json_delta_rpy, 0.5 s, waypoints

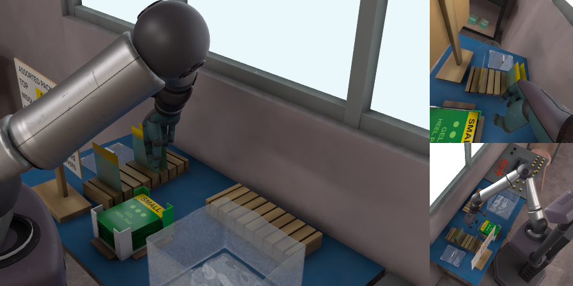R 421 231 120, -17 -22 -96, 11 96 -24, 15, tips 15 26 124, 15 68 126, 6 43 74, -10 41 66, -22 39 60. Base. Camera 51 -711 707, 43 77 -48, 87 -49 1

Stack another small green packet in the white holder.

{"arm": {"position": {"x": 15.0, "y": 39.6, "z": 13.4}, "rotation": {"roll": 5.5, "pitch": -0.3, "yaw": 36.6}, "grip": 0.16, "thumb": {"thumb_x": 0.2, "thumb_y": -0.3, "thumb_z": 0.0}, "index": {"index_x": -0.1, "index_y": -0.3, "index_z": 0.0}, "middle": {"middle_x": -0.1, "middle_y": 0.2, "middle_z": -0.2}, "ring": {"ring_x": 0.0, "ring_y": -0.1, "ring_z": 0.0}, "little": {"little_x": 0.7, "little_y": 0.2, "little_z": -0.5}}}
